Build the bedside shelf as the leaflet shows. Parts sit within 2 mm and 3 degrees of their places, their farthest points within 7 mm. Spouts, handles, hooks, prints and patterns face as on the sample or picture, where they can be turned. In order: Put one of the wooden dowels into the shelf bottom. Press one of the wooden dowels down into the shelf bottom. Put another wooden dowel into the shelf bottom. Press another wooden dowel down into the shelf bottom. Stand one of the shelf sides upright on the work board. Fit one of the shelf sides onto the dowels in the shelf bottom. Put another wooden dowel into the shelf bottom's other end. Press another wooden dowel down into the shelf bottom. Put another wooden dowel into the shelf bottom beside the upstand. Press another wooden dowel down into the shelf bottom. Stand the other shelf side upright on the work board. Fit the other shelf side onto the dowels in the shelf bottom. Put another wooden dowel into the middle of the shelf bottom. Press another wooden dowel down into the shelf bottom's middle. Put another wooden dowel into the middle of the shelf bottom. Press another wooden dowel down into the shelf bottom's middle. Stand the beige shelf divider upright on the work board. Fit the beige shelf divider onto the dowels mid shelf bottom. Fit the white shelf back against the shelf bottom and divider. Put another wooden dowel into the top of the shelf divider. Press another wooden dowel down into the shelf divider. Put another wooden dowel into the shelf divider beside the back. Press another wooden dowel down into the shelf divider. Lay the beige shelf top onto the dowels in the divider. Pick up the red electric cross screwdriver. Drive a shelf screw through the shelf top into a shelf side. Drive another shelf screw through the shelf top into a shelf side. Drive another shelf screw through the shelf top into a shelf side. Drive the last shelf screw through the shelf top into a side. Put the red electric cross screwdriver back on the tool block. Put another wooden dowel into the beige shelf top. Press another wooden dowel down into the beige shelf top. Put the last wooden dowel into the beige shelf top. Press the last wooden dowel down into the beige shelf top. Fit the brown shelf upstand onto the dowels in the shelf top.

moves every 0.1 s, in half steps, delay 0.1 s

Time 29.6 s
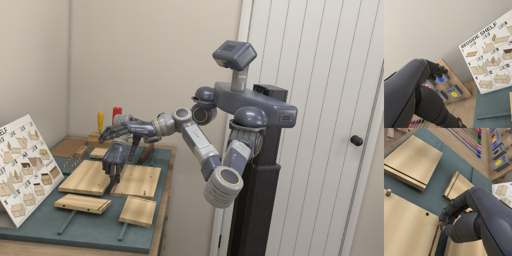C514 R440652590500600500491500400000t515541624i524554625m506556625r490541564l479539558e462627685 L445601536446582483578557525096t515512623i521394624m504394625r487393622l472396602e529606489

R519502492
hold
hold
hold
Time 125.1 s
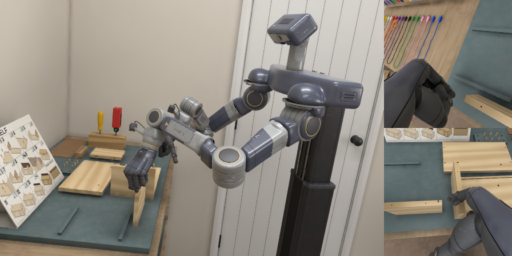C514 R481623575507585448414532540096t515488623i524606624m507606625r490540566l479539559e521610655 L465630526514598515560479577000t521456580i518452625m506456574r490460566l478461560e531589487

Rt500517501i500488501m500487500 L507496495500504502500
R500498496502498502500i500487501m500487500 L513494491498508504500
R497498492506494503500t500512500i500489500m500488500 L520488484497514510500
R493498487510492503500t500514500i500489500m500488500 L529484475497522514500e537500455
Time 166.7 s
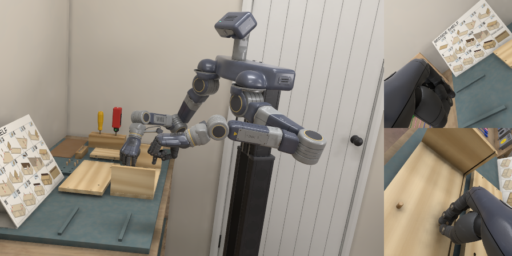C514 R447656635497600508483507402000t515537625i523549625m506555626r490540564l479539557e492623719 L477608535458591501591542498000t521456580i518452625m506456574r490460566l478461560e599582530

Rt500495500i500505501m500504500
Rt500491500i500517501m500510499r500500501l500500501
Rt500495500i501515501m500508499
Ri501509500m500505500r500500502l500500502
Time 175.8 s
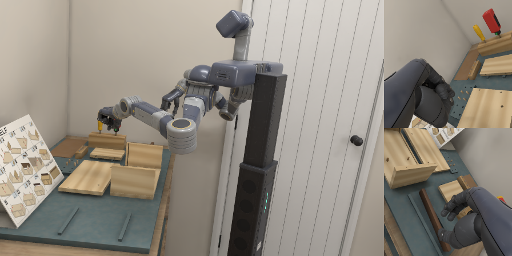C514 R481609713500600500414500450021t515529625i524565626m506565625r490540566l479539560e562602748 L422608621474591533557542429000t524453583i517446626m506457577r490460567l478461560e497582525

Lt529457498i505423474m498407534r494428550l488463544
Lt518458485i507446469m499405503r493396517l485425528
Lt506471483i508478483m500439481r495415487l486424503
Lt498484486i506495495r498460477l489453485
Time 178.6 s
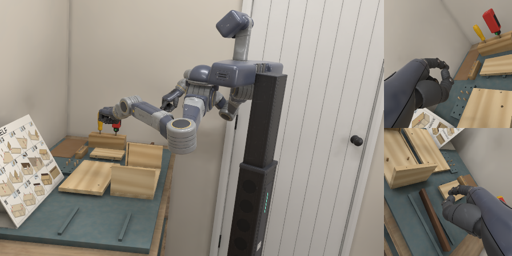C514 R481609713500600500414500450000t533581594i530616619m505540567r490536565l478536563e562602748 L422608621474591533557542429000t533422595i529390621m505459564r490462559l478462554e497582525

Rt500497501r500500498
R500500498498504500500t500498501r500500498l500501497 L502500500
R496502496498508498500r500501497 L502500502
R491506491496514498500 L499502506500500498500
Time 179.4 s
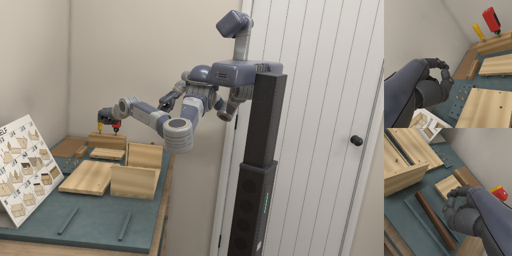C514 R477611709504600494406502467000t533578595i529610621m505540564r490537559l478538555e559603747 L421610623476592532559540429000t533422595i529390621m505459564r490462559l478462554e494582525

R476516481489534493500 L494514519499498494500
R476514481489534493500 L492516523499498492500
R478514482491534493500 L489518525499498492500
R478516482491534493500e475500493 L487520527497498492500
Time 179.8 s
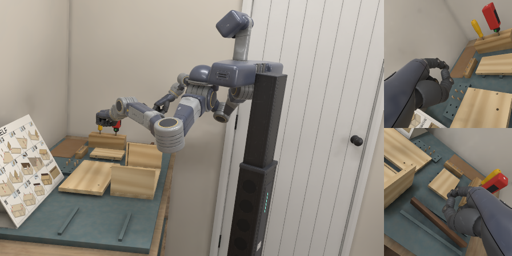C514 R471615705507598484401506492000t533578595i529610621m505540564r490537559l478538555e554605744 L419614628481593531562536430000t533422595i529390621m505459564r490462559l478462554e488583528

R478516482489534493500 L487522529497498490500
R478514484489536493500 L487522531497498490500
R478514482491536491500 L487522531497498490500
R476514481491534491500 L487522531499496490500e457500526
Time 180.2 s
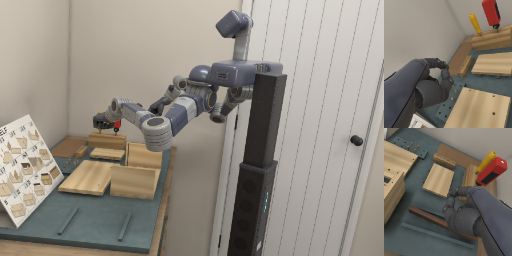C514 R466618701508596475402513518000t533578595i529610621m505540564r490537559l478538555e548606742 L416619634488595529565529430000t533422595i529390621m505459564r490462559l478462554e478584532

R476514481491534493500 L487522531499496490500e459500528
R478516482489534493500 L487522529497498490500
R480516482489534493500 L487522531497498490500
R480516482491534493500 L487522531499498490500
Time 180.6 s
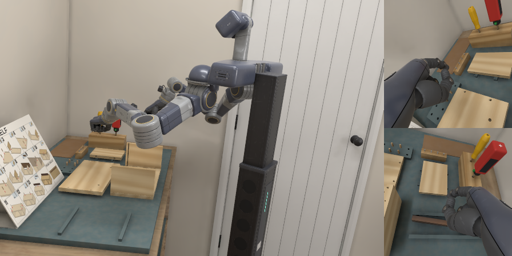C514 R460622696506593465411521541000t533578595i529610621m505540564r490537559l478538555e541607739 L412624641496596527569522431000t533422595i529390621m505459564r490462559l478462554e469584538

R478514482491534493500 L487522531499498490500
R478514482489534493500 L487522531497496490500
R478516482489534493500 L487522531497496490500
R478516482491534493500e470498481 L487522531497498490500
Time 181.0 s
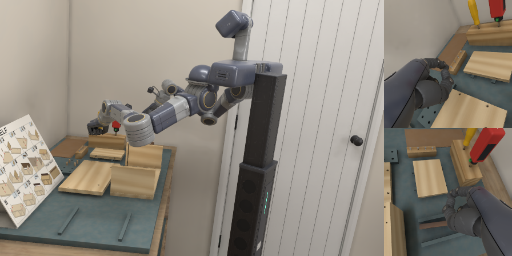C514 R455625692502590457426530560000t533578595i529610621m505540564r490537559l478538555e535608734 L409630647504597525572515432000t533422595i529390621m505459564r490462559l478462554e462586545

R480514482491534491500e470496483 L487522531499498490500
R480514482491534493500e472498479 L487522531499496490500
R480516482489534493500 L487522531497496490500
R480516482489534493500 L489522531497498490500
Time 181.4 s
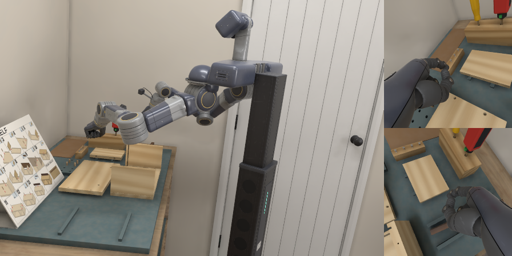C514 R449629687495587451445539574000t533578595i529610621m505540564r490537559l478538555e529608729 L406635654511596524575508434000t533422595i529390621m505459564r490462559l478462554e456587553

R480516482491534493500 L489524531497498490500
R478514482491534493500 L487524529499498490500
R478514480489534491500 L487522531499498490500e478500542
R480514480489536491500 L487522531497496490500
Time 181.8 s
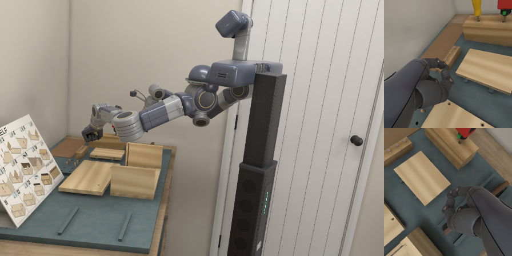C514 R443632683487583446469548582000t533578595i529610621m505540564r490537559l478538555e523608723 L402641661519595523576500435000t533422595i529390621m505459564r490462559l478462554e451588561

R480516482491534493500 L487522531497496490500
R480516482491534493500 L487520529499498490500
R480514480489534493500e476490476 L489518527499498492500
R480514480489534493500 L490516523499498492500
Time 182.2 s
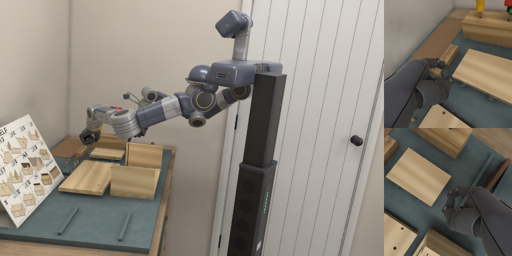C514 R438636679478580444494556583000t533578595i529610621m505540564r490537559l478538555e518608717 L399646667527594522577493436000t533422595i529390621m505459564r490462559l478462554e447588571

R480514482491534493500 L492516521499498494500
R480514480491534493500 L494514518499498494500
R480514480491534493500 L496510516498498496500
R482512482491530493500 L499508512498498496500
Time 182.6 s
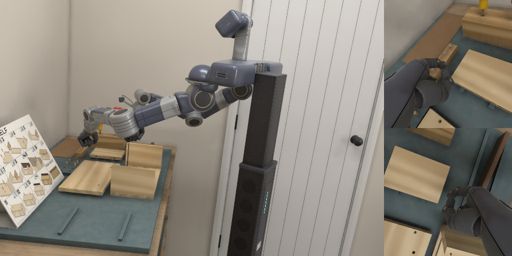C514 R432639674468577446519562577000t533578595i529610621m505540564r490537559l478538555e513606711 L397649671532592521577488437000t533422595i529390621m505459564r490462559l478462554e445589578

R485510484492526495500 L499506510
R491506489494518497500 L499502508
R496504496496512498500 L500500504500500500500
R500502498
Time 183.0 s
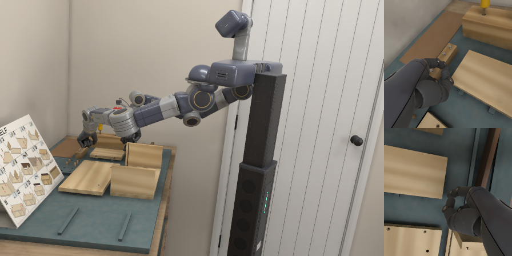C514 R428642671462576448534564569000t533578595i529610621m505540564r490537559l478538555e510605706 L396651673533592521577486438000t533422595i529390621m505459564r490462559l478462554e444590582

hold
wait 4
R504496502
hold
hold
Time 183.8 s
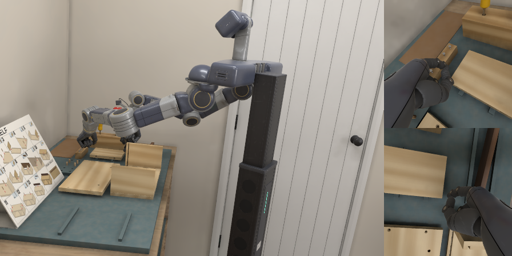C514 R428642671461576448535564568000t533578595i529610621m505540564r490537559l478538555e509604705 L396651673533592521577486438000t533422595i529390621m505459564r490462559l478462554e444590582

hold
R504512500 L504510498
R502524502 L502524498500498500500
R502536502 L502536498
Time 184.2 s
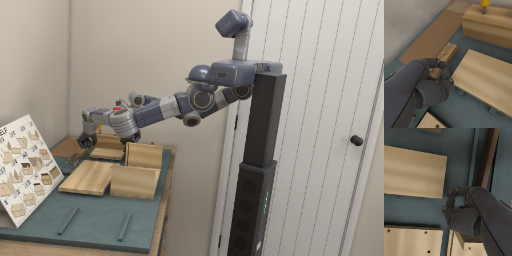C514 R428644671461576448535564568000t533578595i529610621m505540564r490537559l478538555e509605705 L396653673533592521577486438000t533422595i529390621m505459564r490462559l478462554e444590582

R502538502498500502500 L504538498
R502532502 L504532498500500500500e503512510
R500522502 L506520499
R494510499 L512508499
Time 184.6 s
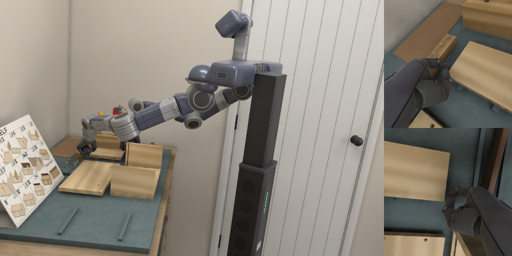C514 R428651672461575447535565567000t533578595i529610621m505540564r490537559l478538555e511607704 L396660673534592521578486439000t533422595i529390621m505459564r490462559l478462554e446594584

R490502501 L518502500
R488496501e486482499 L518498500
R490496501 L516498500
hold
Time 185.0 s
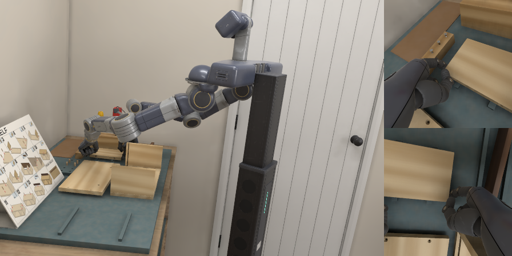C514 R425652671461576447535565567000t533578595i526612621m505540564r490537559l478538555e510606704 L398661672533592521578486439000t533422595i528386620m505459564r490462559l478462554e446595582

Ri503497501 Li502505502
L510498503
R500498500i504496501 Li503506503
Ri504496501 Li503507503
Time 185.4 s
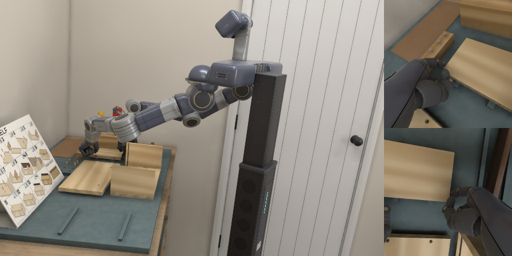C514 R425652672461576448536565567000t533578595i526612621m505540564r490537559l478538555e509605703 L399661672533592521578486439000t533422595i527385619m505459564r490462559l478462554e446595582

R500490500i505495501 L508494501i503509503
R500482502i505495502 L510484503i503510504
R500464504 L510466505i503511504
R499448506i506495502 L509452507i503511504
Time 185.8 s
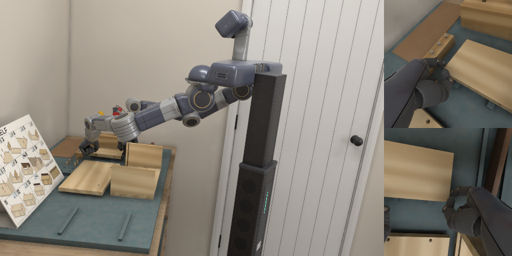C514 R425650672461576448536565567000t533578595i527612620m505540564r490537559l478538555e509605703 L399659673533592522578486440000t533422595i528385619m505459564r490462559l478462554e446594581

R499440506i506494502 L509444507i502512504e488472499
R499438508 L511440509i502513504e486468501
R499442514i506493502 L512444517i502514505e487472507
R498448522i506493502 L514452525e486474519
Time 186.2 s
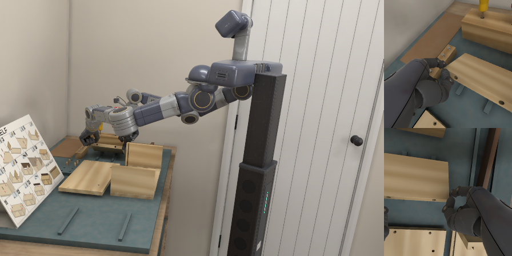C514 R426638673461576448536565567000t533578595i527612621m505540564r490537559l478538555e507602705 L398647674533592522579486440000t533422595i528387620m505459564r490462559l478462554e444588580

R499460532496496504500 L513464535494504499500i502514504e486474535
R498470542489496505500i507493502 L514474542488504499500
R499476546481498506500 L516480544480504498500
R499480548473498505500i507492502 L516480544474504499500i503514504
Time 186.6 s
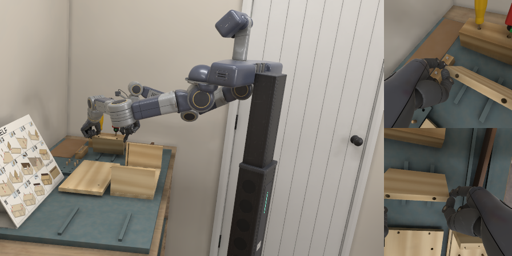C514 R426631680461573444537568563000t533578595i528611621m505540564r490537559l478538555e507599709 L398640680533593516579482441000t533422595i528389621m505459564r490462559l478462554e441582586

R499482548469496507500 L515482546472506501500
R499484550471496507500 L515484546470506499500
R499486550471498507500i507493502 L518484544470504499500
R499490548471498507500 L518486544472504499500i503515504
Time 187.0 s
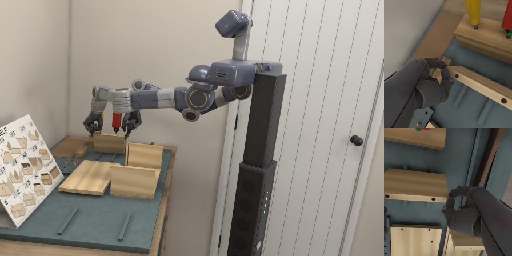C514 R426628690461559429536581547000t533578595i528609621m505540564r490537559l478538555e510600715 L398636688533594496579470446000t533422595i528389621m505459564r490462559l478462554e439574603

R498492538477498506500 L516490538476506500500
R497492528483498506500 L517492528482506498500
R497494514 L517496514i504516505
Ri508495502 L518500506
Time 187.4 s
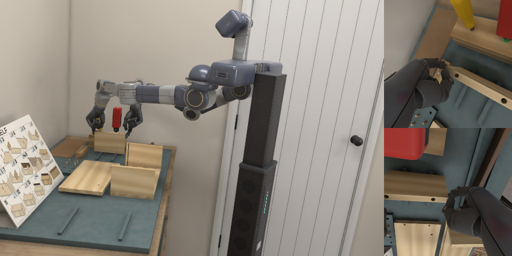C514 R426626697460547421536587533000t533578595i528608622m505540564r490537559l478538555e512599718 L398634694532593481579463452000t533422595i528389621m505459564r490462559l478462554e442569621

hold
Ri508496501 Li503517505
Ri507495501
R498498500i507494501 L514502503
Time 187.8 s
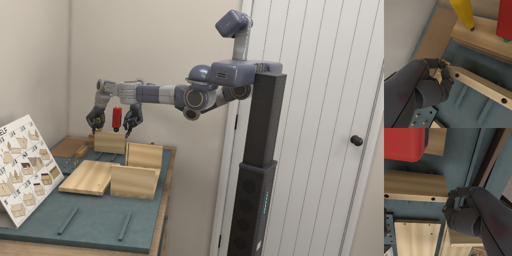C514 R426626697461547421536587534000t533578595i529609622m505540564r490537559l478538555e512599718 L398634694532593481579463452000t533422595i529389621m505459564r490462559l478462554e443569623

R500498500499498506500i508496501
R502498500 L512500503
R504498498 L508500503
R506498499i506497500 L506500503
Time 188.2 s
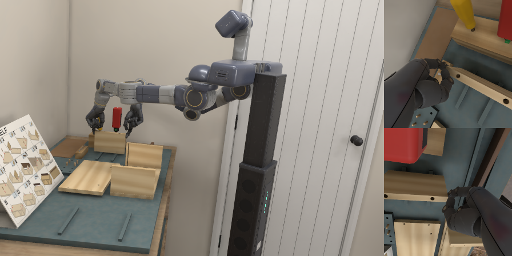C514 R427626697461546421536587533000t533578595i531609622m505540564r490537559l478538555e512600719 L398634694532593481579463452000t533422595i530392622m505459564r490462559l478462554e443569623

R508498499i504496500 L506502503i502514503
R510498499i504498500 L502502502i501514503
R512496497i504497500e509506509 L498498500i500512502
R514490497 L498486500i500508501
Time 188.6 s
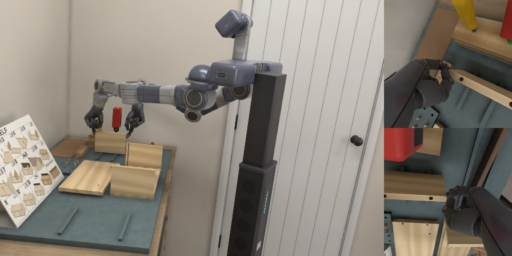C514 R429626697460546421535588533000t533578595i533609621m505540564r490537559l478538555e514602719 L396635695532593481579462451000t533422595i531401625m505459564r490462559l478462554e444569626

R512480499i502498501 L498472496i501504500
R508462499i500498501 L502458484i501500500
R504450498i498499501 L503450472i500498499e485472470
R502450496i495501500 L502452464i498492498
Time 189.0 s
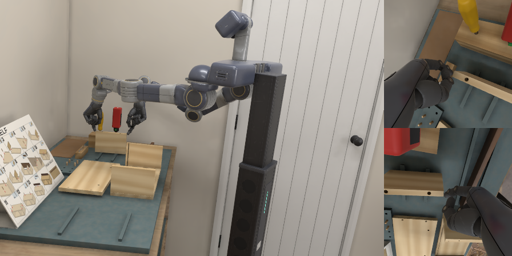C514 R430621698460545421534588533000t533578595i536606622m505540564r490537559l478538555e515602721 L395628693533592480578462450000t533422595i531405625m505459564r490462559l478462554e444567625

R502458496i494503499 L502464464i498489497
R504476498i495503499 L502480476i498489498
Li499492498
Ri499501500
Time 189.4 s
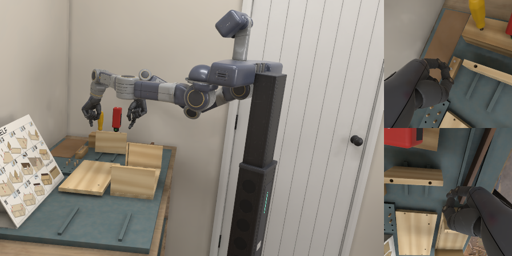C514 R431614697460546421534588534000t533578595i529609621m505540564r490537559l478538555e513598721 L395622687533593481578462450000t533422595i529393622m505459564r490462559l478462554e440563616

hold
hold
hold
hold
